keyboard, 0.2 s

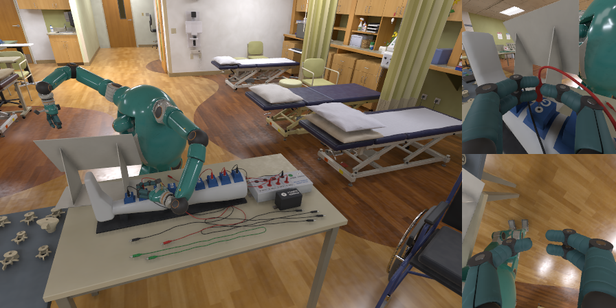R -998 653 1437, 2 100 0, -78 2 62, 19, tips 0 -18 130, 12 17 131, -12 18 130. L -389 723 991, -82 -2 57, 57 5 82, 2, tips 0 10 130, 12 -8 131, -12 -9 131. Base. Camera 912, 1 49 87, 100 -2 0

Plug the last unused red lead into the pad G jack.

L> a1 f5 x2
